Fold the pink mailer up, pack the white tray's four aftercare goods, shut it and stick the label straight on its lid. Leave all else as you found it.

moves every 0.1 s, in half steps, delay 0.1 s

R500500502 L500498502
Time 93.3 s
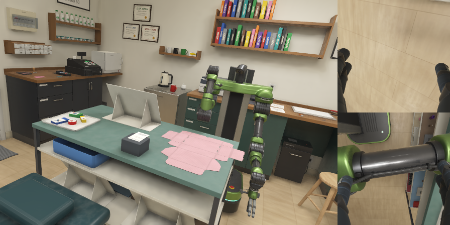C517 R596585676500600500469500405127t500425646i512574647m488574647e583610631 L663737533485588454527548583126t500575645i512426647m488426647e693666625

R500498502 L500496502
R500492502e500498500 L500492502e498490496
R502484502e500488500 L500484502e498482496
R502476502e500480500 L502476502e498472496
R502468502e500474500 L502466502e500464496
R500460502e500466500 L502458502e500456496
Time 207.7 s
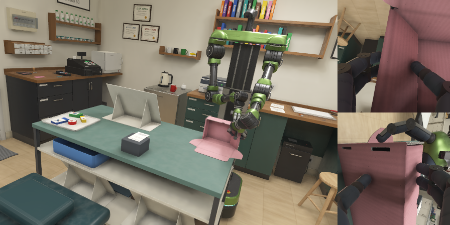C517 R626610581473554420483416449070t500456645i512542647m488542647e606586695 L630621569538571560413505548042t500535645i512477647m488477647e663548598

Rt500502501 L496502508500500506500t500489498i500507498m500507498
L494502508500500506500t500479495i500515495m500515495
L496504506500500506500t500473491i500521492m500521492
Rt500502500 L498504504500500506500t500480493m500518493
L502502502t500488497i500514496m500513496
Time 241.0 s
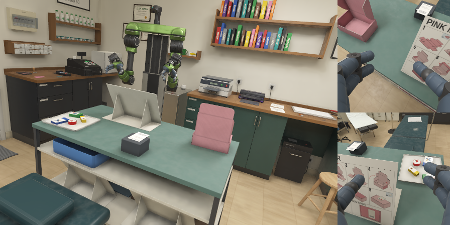C517 R395558675493541409400500507092t500445645i512554647m488554647e408588790 L507556663512566426401509492060t500539645i512462646m488462647e519586757

B491447510
B491450509
B492454508
B493457508
B493462507
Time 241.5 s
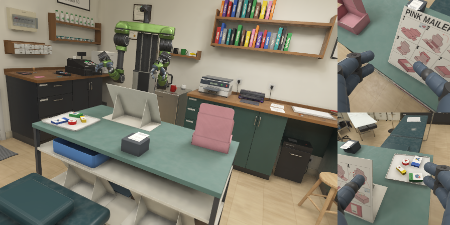C517 R374558682496541409400500504092t500445645i512554647m488554647e382588797 L486556673515566426401509489060t500539645i512462646m488462647e495586767

B494465506
B494470505
B495474505
B496478504
B497482503
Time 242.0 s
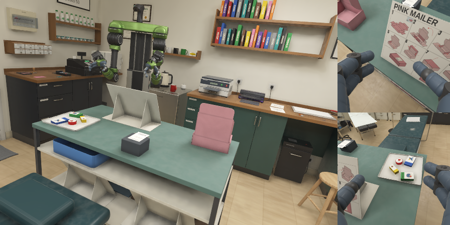C517 R361558685498541409400500502092t500445645i512554647m488554647e366588801 L473556679516566427401509486060t500539645i512462646m488462647e479586774

B498487503
B499492502
hold
hold
hold
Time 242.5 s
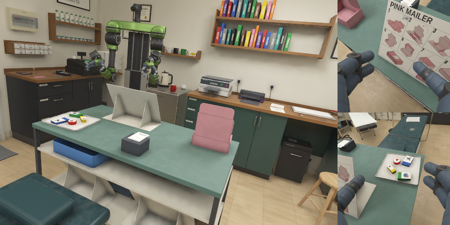C517 R357558686499541409400500501092t500445645i512554647m488554647e360588802 L469556680517566427401509486060t500539645i512462646m488462647e473586776

hold
hold
hold
R532526506512500499500 L516532509506496498500
R568554508524500499500 L535568516514490499500
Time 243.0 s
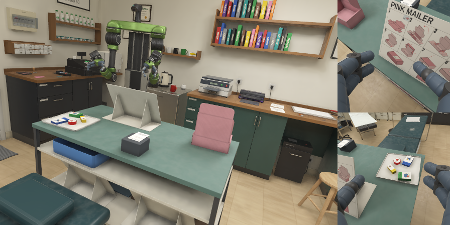C517 R357558686499541409400500501092t500445645i512554647m488554647e360588802 L469556680517566427401509486060t500539645i512462646m488462647e473586776

R600576511532502498500 L553598521518486497500
R609582514536502498500 L557606525520484497500
R611584516536502498500 L559606527520484497500
R609584516536502498500 L554606529522484497500
R607586514536502498500 L554606529522484497500
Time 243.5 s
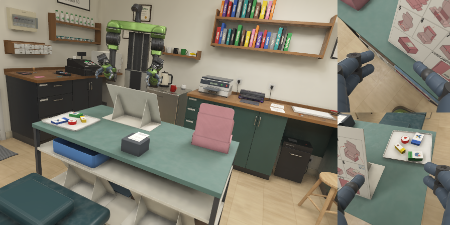C517 R377573688498561421400500503092t500445645i512554647m488554647e361588804 L480576684524574438403513478060t500539645i512462646m488462647e473588786

R607584514536500496500 L554608529520484497500
R607584514536500496500 L556608529520484497500
R609584516536502498500 L554608531520484497500
R609582518536502498500 L556606531520484497500
R609582518536502498500 L552600531520484497500
